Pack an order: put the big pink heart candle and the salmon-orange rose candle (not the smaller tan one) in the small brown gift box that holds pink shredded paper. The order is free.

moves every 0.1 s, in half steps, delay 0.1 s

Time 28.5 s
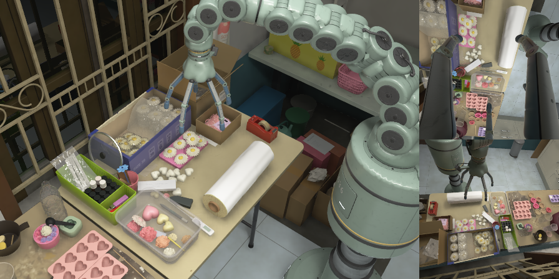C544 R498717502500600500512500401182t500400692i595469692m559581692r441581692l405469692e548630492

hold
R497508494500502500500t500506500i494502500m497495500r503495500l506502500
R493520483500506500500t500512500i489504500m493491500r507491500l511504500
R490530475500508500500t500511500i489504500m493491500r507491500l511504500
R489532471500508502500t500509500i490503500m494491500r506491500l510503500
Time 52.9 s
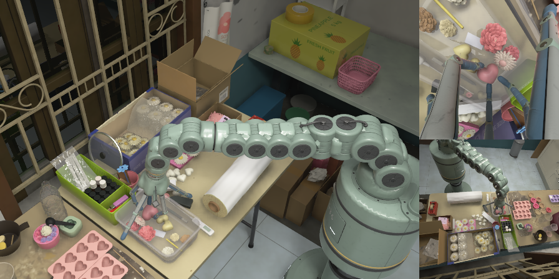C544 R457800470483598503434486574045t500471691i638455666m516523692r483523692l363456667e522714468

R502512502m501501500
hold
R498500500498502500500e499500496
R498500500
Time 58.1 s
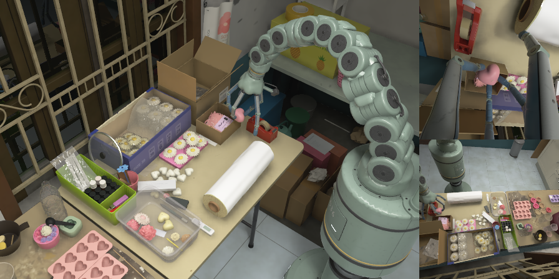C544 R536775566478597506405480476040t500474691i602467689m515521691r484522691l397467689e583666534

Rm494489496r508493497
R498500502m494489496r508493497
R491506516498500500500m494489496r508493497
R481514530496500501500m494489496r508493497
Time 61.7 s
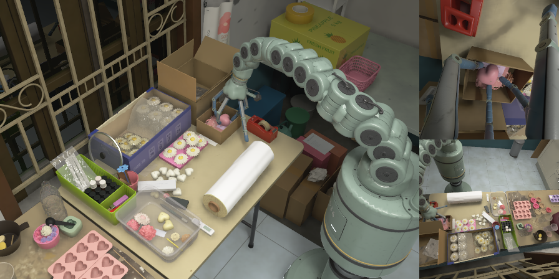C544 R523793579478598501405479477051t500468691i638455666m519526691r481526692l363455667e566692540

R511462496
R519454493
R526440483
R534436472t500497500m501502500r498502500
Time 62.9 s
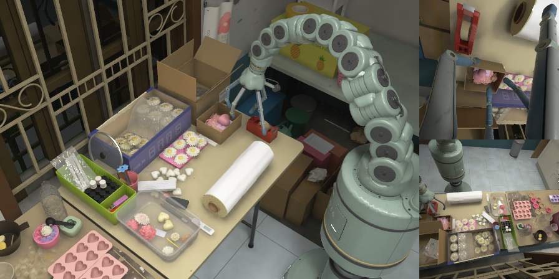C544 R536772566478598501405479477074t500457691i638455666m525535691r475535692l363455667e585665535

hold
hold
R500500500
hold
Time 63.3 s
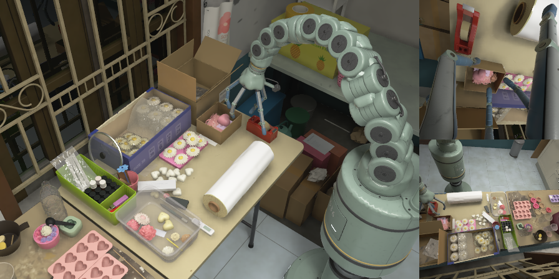C544 R536772566478598501405479477074t500457691i638455666m525535691r475535692l363455667e584666535

hold
hold
hold
hold
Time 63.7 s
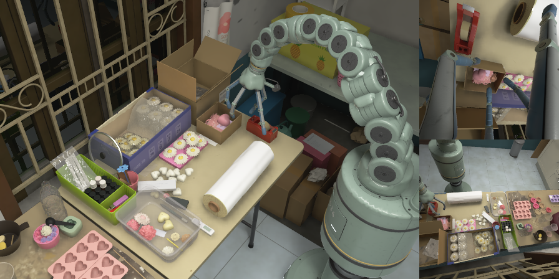C544 R536772566478598501405479477074t500457691i638455666m525535691r475535692l363455667e584666535

done
